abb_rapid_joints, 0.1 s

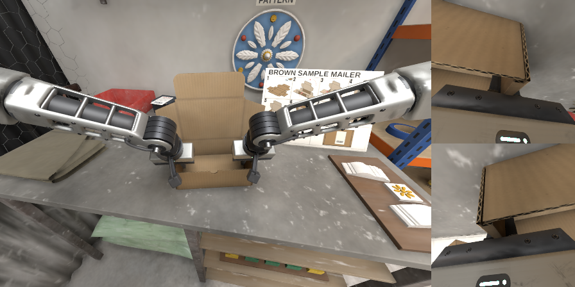R joints 114 28 -123 113 -108 60 -93, 481 -102 28, 46 1 -89, -5 100 -2, 9. L joints 114 31 -124 116 -110 60 -86, 471 118 22, 45 1 -89, -5 100 -1, 9. Torso joints 306. Base. Head 0 37. Camera 127 0 373, 80 0 -61, 0 -100 0
T_ROB_R: MoveAbsJ [113.8,28.5,-122.8,112.8,-108.1,59.6,-92.7], vmax, fine, tool0;
T_ROB_R: g_MoveTo 9.2;
T_ROB_L: MoveAbsJ [113.8,31.1,-123.9,115.8,-109.8,60.5,-86.3], vmax, fine, tool0;
T_ROB_L: g_MoveTo 9.3;
Set_torso [306.3];
Set_base [0.0,0.0,0.0];
Set_head [0.1,37.2];

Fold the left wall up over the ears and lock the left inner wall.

T_ROB_R: MoveAbsJ [114.3,28.5,-122.4,112.8,-107.5,59.9,-93.0], vmax, fine, tool0;
T_ROB_R: g_MoveTo 7.0;
T_ROB_L: MoveAbsJ [113.8,30.6,-124.0,116.0,-110.6,61.1,-85.7], vmax, fine, tool0;
T_ROB_L: g_MoveTo 6.8;
